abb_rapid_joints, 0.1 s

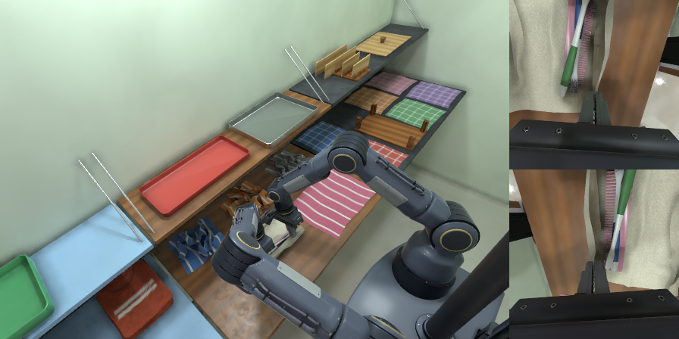R joints -27 66 -21 79 5 57 -76, 480 -53 59, -26 0 -97, 97 0 -26, 2. L joints 5 64 23 80 -42 65 -51, 489 96 59, -26 -1 -97, -97 0 26, 2. Torso joints 518. Base. Camera 80 439 1013, 55 -47 -69, -71 -69 -10
T_ROB_R: MoveAbsJ [-27.0,66.1,-20.6,79.0,4.7,57.0,-75.8], vmax, fine, tool0;
T_ROB_R: g_MoveTo 1.9;
T_ROB_L: MoveAbsJ [4.9,64.4,23.3,80.1,-41.7,65.4,-50.9], vmax, fine, tool0;
T_ROB_L: g_MoveTo 1.8;
Set_torso [517.9];
Set_base [0.0,0.0,0.0];

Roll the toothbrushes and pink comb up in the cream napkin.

T_ROB_R: MoveAbsJ [-25.2,68.2,-20.0,73.9,4.9,61.9,-76.5], vmax, fine, tool0;
T_ROB_L: MoveAbsJ [4.7,66.8,23.6,74.8,-40.3,69.6,-53.5], vmax, fine, tool0;
T_ROB_L: g_MoveTo 1.2;
Set_base [0.1,0.1,0.0];
